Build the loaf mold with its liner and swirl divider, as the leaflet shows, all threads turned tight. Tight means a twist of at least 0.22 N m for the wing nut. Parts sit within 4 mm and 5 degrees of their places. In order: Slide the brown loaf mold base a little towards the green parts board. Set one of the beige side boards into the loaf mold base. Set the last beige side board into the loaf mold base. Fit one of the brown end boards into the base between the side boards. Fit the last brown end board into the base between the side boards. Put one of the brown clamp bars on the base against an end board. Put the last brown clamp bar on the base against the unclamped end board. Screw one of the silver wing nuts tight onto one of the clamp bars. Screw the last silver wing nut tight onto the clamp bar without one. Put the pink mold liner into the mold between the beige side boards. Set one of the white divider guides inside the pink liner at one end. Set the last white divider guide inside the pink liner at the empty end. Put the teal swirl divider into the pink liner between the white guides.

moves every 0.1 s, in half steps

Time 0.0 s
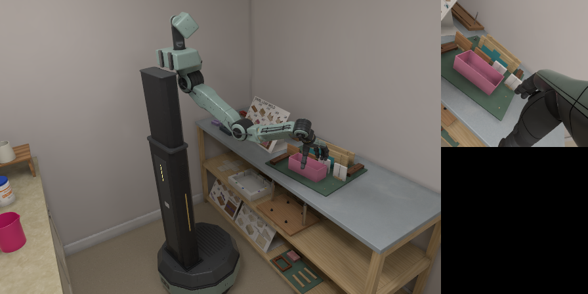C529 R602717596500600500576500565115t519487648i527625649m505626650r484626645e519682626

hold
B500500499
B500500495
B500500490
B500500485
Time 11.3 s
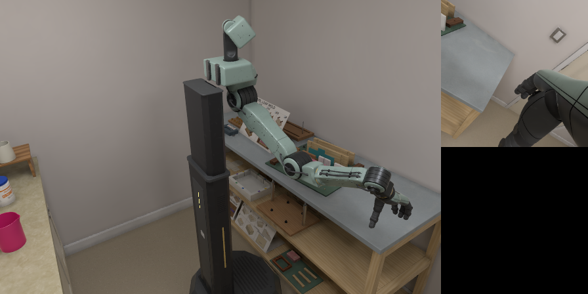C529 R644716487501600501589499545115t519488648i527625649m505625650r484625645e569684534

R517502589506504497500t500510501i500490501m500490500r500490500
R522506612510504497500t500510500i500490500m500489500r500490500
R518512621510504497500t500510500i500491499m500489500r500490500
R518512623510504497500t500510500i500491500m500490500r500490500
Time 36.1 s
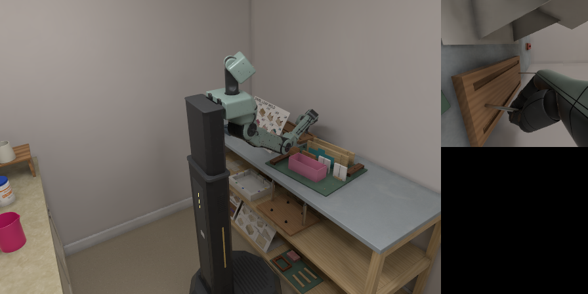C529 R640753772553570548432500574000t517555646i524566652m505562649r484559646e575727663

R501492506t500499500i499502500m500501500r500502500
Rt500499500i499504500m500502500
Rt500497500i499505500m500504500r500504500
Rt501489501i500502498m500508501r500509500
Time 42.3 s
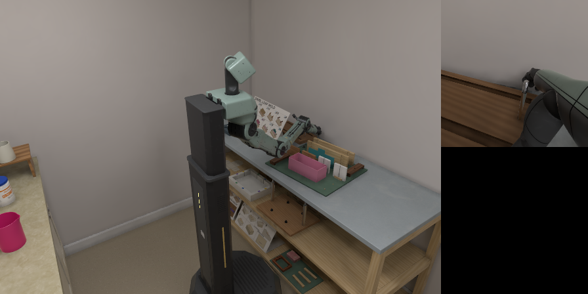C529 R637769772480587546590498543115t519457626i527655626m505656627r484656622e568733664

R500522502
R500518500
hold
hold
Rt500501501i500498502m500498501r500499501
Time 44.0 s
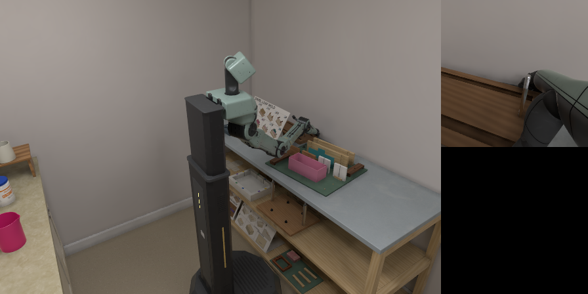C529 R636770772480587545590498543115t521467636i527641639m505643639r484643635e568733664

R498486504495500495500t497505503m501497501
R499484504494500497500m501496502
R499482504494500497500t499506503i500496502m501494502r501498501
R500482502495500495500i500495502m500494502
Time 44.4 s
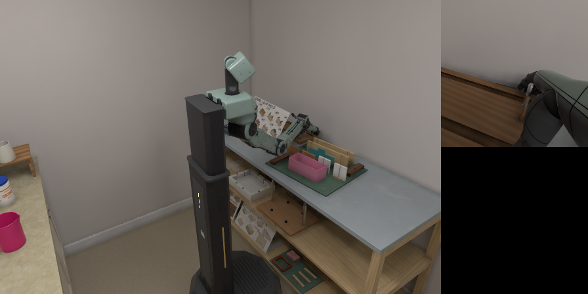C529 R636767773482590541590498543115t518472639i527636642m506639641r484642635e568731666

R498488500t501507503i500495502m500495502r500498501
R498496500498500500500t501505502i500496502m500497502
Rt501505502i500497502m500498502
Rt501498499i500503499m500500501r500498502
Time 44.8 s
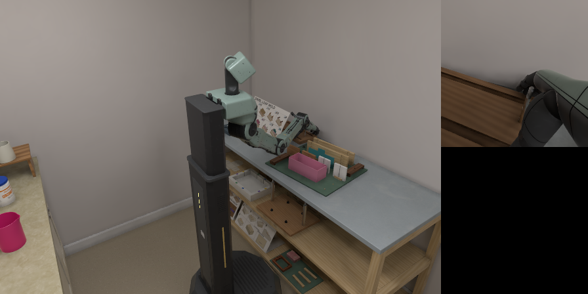C529 R636766773483590540590498543115t519478641i527631644m506636643r484641636e567731667

Rt500501501i500500501m500497503r500495504
Rt500501502i500499502m500496503
R500500500m500495503r500500499
Rt500502502
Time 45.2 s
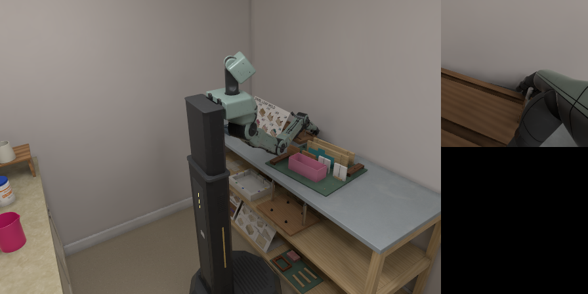C529 R637765773484590540590497543115t519478643i527631646m506634646r484639638e567731667

Rt500504502i500498501m499499500r500499500
Rt500501501i500500499m499500499r500500501
Rt499490496i500510493m499507494r500507495
Rt498480488i500519487m500519486r500516488
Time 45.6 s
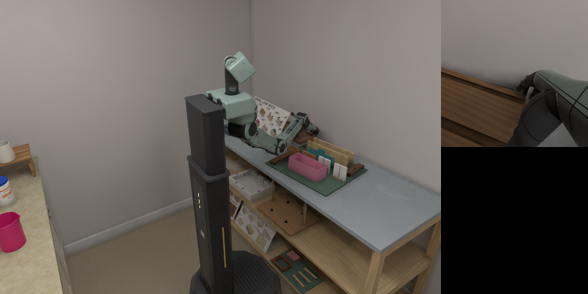C529 R636766773483590540590498543115t519474642i527636642m505638642r484643635e567731667

Rt501479484i500519485m500520483r500511489
Rt500487488i500514488r500507493
Rt501491490i500508491r500504495
Rr500504496
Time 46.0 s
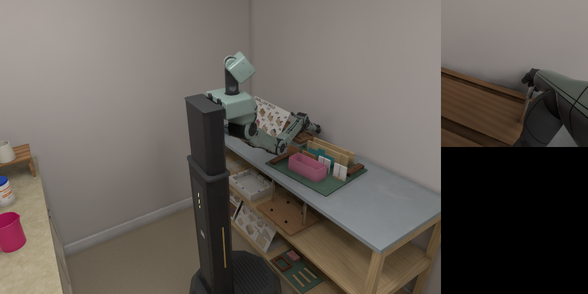C529 R636766773483590540590498543115t519457627i527654627m505655627r484655624e567730667

Ri500502498
hold
hold
R501502496500498502500
R501508490498496504500
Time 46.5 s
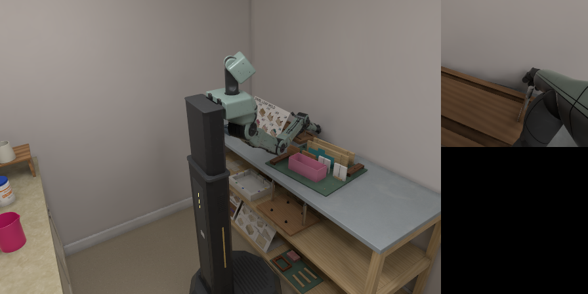C529 R636766772482590539590499544115t519456626i527655626m505655627r484656622e568730667

R504512486497494506500
R504512486497494508500
R501512490497494508500
R501514494
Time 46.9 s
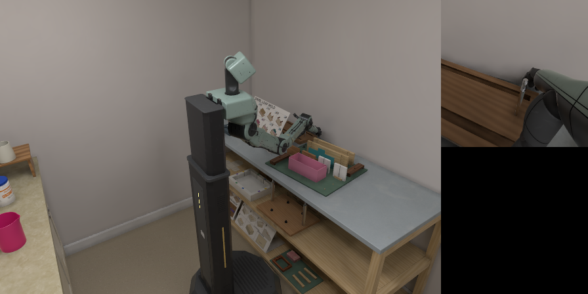C529 R636769769475590536587505548115t519456626i527655626m505655627r484656622e570729666

R500516498
R500518500
R500514500
R496506498
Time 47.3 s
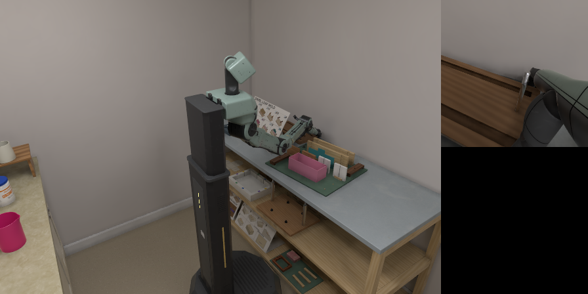C529 R636773769475590536587505548115t519456626i527655626m505655627r484656622e570730666

hold
hold
hold
Rt500504502i500497503m500497503r500497503
Rt500506504i500495505m500495505r500495505
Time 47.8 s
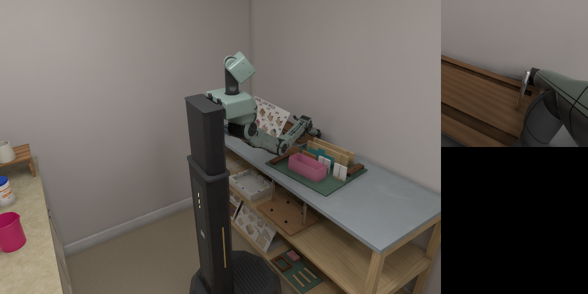C529 R636773769476590536588504548115t520457626i527655627m505655627r484656623e570730665

Ri500495505
Rt500504506i500495505m500495505r500495505
Rt500503505i500495505m500495505r500495505
Rt500504504i500499500m500495504r500495505
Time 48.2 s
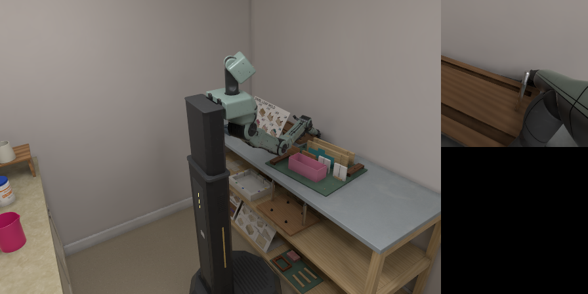C529 R636772769476590536588504548115t520463633i527649633m505649634r484651628e570730665

Rt500504503m500499500r500494505
R496504499i500499501m500499500r499492505
Rt500508503i500492505m500495501r499492505
Rt500519509i500485508m500490504
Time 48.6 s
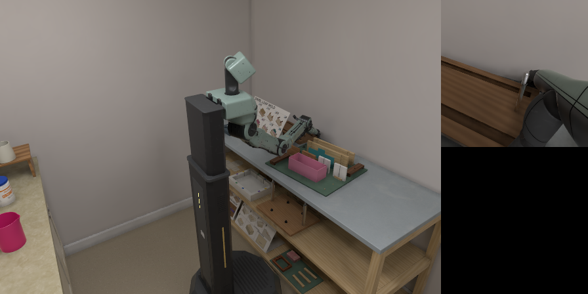C529 R636772769477590536588503548115t520467635i527648633m505648635r485648632e570730665

Rt501530512i500479508m500487504r499493503
Rt500528512
Rt498527511i500481507m500488503
Rm500487504
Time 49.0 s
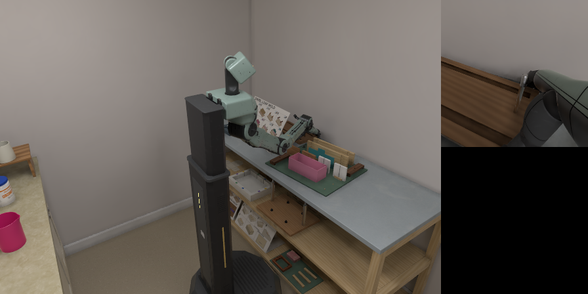C529 R637771769475590536587505548115t522472639i527645635m505645636r484646632e571729666

Rm501487504r500495502
Rt496525509
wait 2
Rt497513506i500490505m500493503r500498501
Rt500501500i500499500m500499500r500499500
Rt500499500i500500499m500500499r500501500
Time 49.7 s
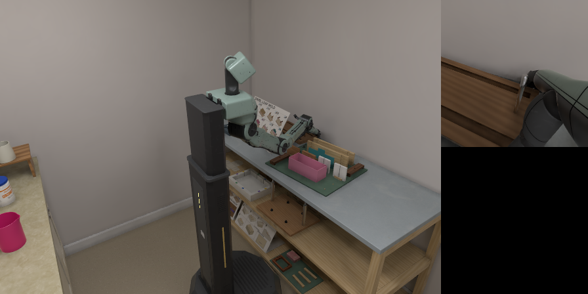C529 R637771769475590536588505548115t523471639i527646634m505646636r485646632e570729666

Rt500499499i500500499m500500499r500501499
Ri500500499m500500499r500501499
Rt500500498m500500499
Rt499498494i500503497m500503496r499504496
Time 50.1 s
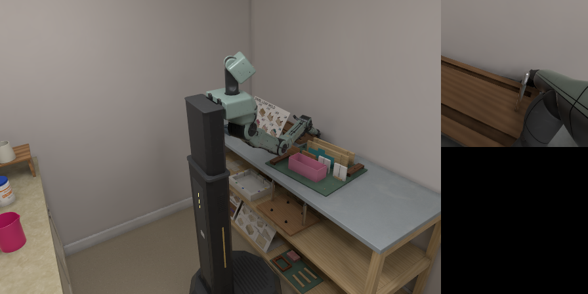C529 R636772769476590536588504548115t522470637i527648632m505648634r485648630e570730665

Rt499491490i500507494m500508492r499508492
Rt503489489i500507493m500508492r498509491
Rm500505495r499505495
Rt508494492i500501499m500501499r500501499
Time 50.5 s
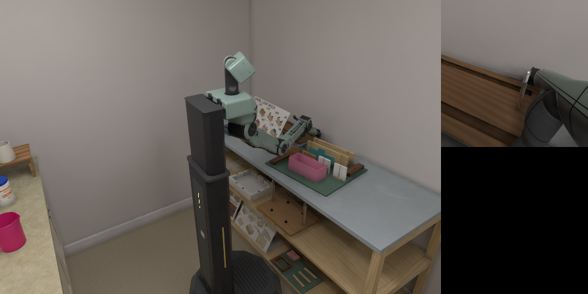C529 R636773769476590536588505548115t517462629i527656625m505657625r484657621e570730665

Rt503495496m500499501r500499501
R500500500i500499502m500499502
R500502500502500496500
R500504500505500495500t500497498
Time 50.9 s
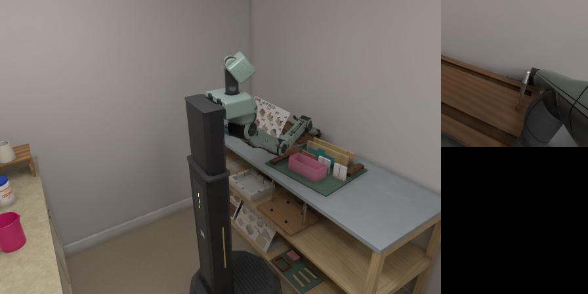C529 R636773769477590537588503548115t519459627i527655626m505656627r484656622e569731665

R500508500503500494500
R498506500503500494500
R496504498t500499499
R494506497
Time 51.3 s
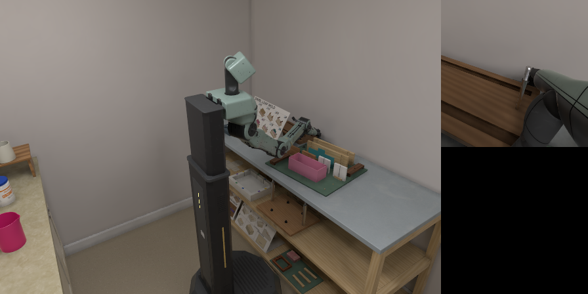C529 R636773769480590538588499548115t520456625i527655626m505656627r484656622e568733664

Rt499500500
hold
R500502500i500498502m500498502r500499502
Ri500495505m500495505r500495505
Ri500495505m500495505r500495505
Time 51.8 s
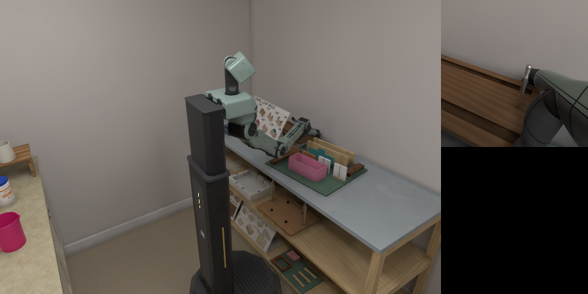C529 R635773769480590538588499548115t520456625i527653628m505654629r484655624e567734663

Ri500499501m500495505r500495505
Rt499503502i500496502m500499500r500494505
Rt499513509i500490505m500496500
Rm500496500r500497501
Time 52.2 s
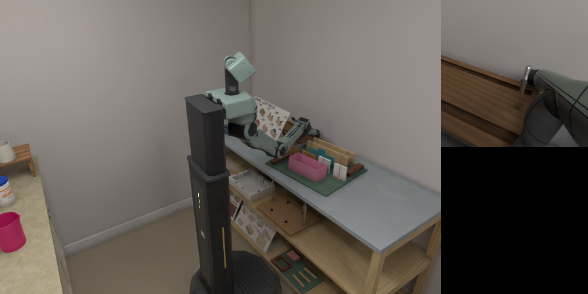C529 R636773769480590539588499548115t520458627i527650631m505650631r484650629e567734663

Rt499510507i500493504r500497501
Rt499510507i500491505m500496503
Rt499510506i500491505m500495503r500499501
Rt499511507i500490506m500494504
hold
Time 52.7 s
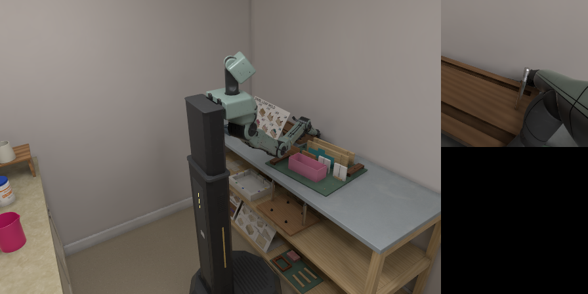C529 R636772769479590538588500548115t521464632i527649632m505649633r483649630e568733664

Rt498510506i500489506r500498501
Rt498507504i500491505m500495502
R496508499t499502501i500497502m500498501r500499500
R496506501500500498500t500500499i500500499m500500499r500501500
R498504502496500498500t500499499i500501499m500501499r500501499
R502498502494500497500t500499499i500501499m500501499r500502499
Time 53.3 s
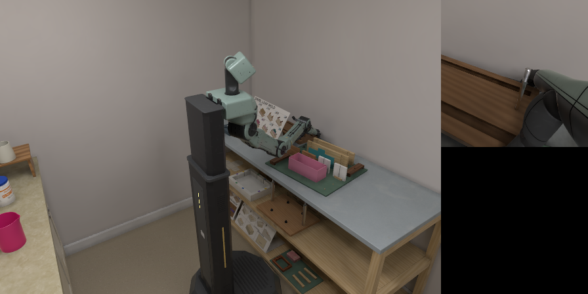C529 R636772769479591536588501548115t521463631i527651631m505650632r483650629e568732664

R505496505493500495500t500499499i500501499m500501499r500502498
R507496505493502495500t500497497i500503497m500503497r500503497
R506496503494502497500t499494495i500505495m500505495r500506494
R502498500t498493494
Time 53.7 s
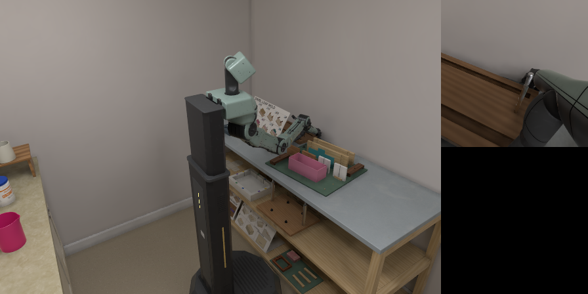C529 R637772769481593532588501547115t521459627i528655627m505654628r483655624e569729667

Rt499496497i500502498
Rt499502501i500498502m500498502r501498502
Rt500506504i500494505m500495505r501494505
Ri500494505m500495505
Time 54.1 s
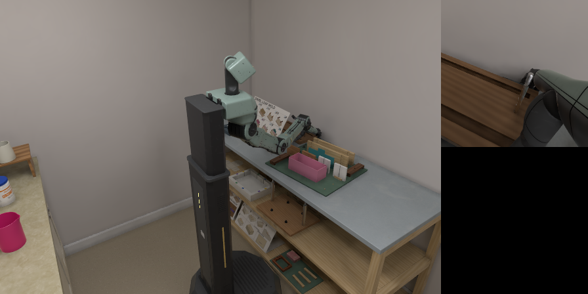C529 R637772769482593532588501547115t519460629i527651630m505652631r484652626e569729667

Rt500504506i500495505m500495505r500495505
Rt500502502i500499501m500499500
Rt500508505i500496502m500498500r500495505
Rt500504501i500499500m500500499
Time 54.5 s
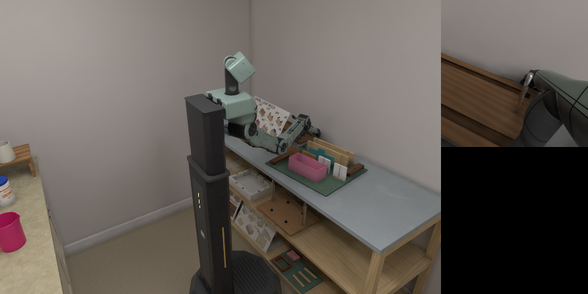C529 R637772769482593532588501547115t520464632i527647633m505649633r484647631e569729667

R502500500t500505502i500498501m500498501r500496503
R502500500m500499501
R502500500
R502498498
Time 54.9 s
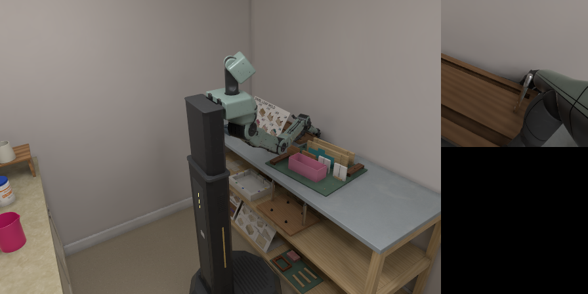C529 R637771769481593532588501547115t520465632i527646633m505647634r484645633e569729667

hold
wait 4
R500498502t499501501
R500492502t499498500i500502499m500502499r500503497
R500484500t499496497i500504497m500504497r500507494
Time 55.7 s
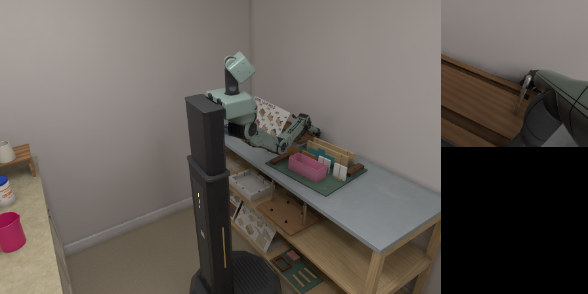C529 R638770769482593532588501547115t520466633i527647633m505648633r484645633e569729667

R500478500t500497499i500502499m500501500r500504496
R500478500
R500484500t500500502i500500501r500498502
R502492500t500503504i500497504m500496504r500497503
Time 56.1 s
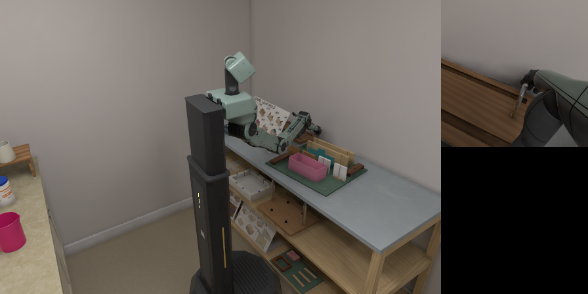C529 R638766769482593532588501547115t519463632i527649632m505649633r484649629e569729667

R502496500t500503502i500499500m500499500r500495504
R502496500500500502500t500512507i500492503m500496501r500495504
R504496502t500501501i500496503m500497502r500498502
R504496502t500501501i500496504m500497504r500497503
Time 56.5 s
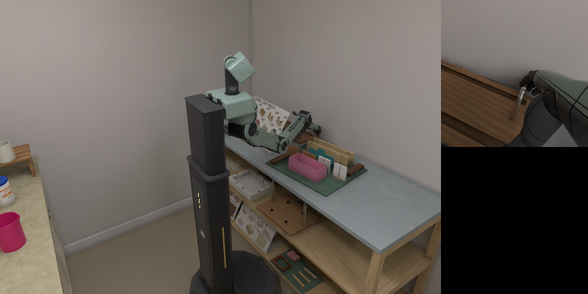C529 R638765769481593532588502547115t519471638i527643636m505645635r484644634e570727668

R504496502t500499499i500495505m500496504r500496504
R506494503498500502500t500505503i500497503m500496504r500495504
R506494503i500496504m500494505r500494504
R506494503t500506504i500496503r500494504
